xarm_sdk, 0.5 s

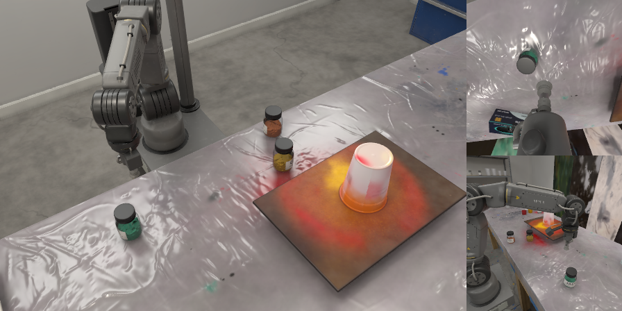R 428 -209 1092, 0 0 -100, 0 100 0, 40. Base. Camera 1137 -348 1812, -62 35 -70, 53 85 -4
arm.set_servo_cartesian([428.4, -209.4, 1092.4, 179.8, -0.1, -180.0])
arm.set_gripper_position(850)
base.move(0.0, 0.0, 0.0)

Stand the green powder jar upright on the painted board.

arm.set_servo_cartesian([427.2, -259.8, 1058.2, 180.0, 0.0, -180.0])
